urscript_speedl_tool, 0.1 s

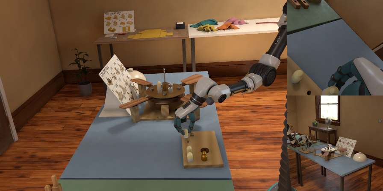R 125 676 1189, 0 100 -1, -99 0 -13, 13, tips 15 31 124, 24 59 125, 6 59 125, -10 40 60, -21 40 55. Base. Camera 1524, -4 38 92, 100 9 0

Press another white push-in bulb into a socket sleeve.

speedl(in_tool([-0.238, 0.039, -0.111, 0.00, 0.00, 0.00]), a=5)
rq_move(255)
set_thumb([-0.003, 0.021, -0.009])
set_index([-0.004, -0.011, -0.006])
set_middle([0.000, 0.000, 0.000])
set_ring([0.001, 0.004, -0.013])
set_little([0.000, 0.000, 0.000])
set_base([0.000, 0.000, 0.00])
